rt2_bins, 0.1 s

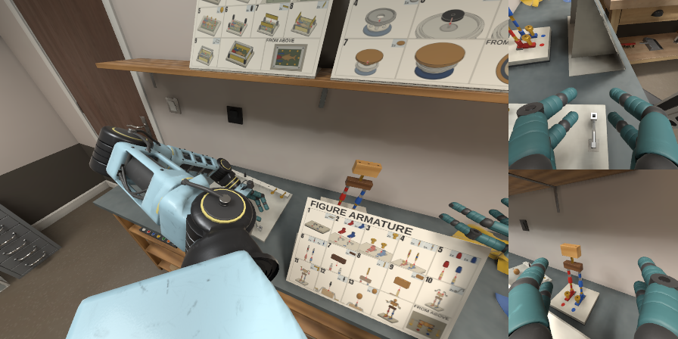R 642 164 337, 21 98 -8, 98 -21 -1, 112, tips 19 -66 131, 19 66 131, -19 66 131, -19 -66 131. L 216 460 126, 51 -58 -64, -76 -65 -1, 41, tips 19 28 131, 19 -29 131, -19 -29 131, -19 28 131. Base. Head 72 38. Camera 78 85 654, 24 75 -62, 95 -30 0

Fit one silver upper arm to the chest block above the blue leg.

0 128 128 128 128 128 128 0 128 128 128 128 128 128 128 128 128 128 128 128 128 128 128 128 128 128 162 128 128 128 128 128 128 128 128 128 128 128 128 128 128 128 128 128
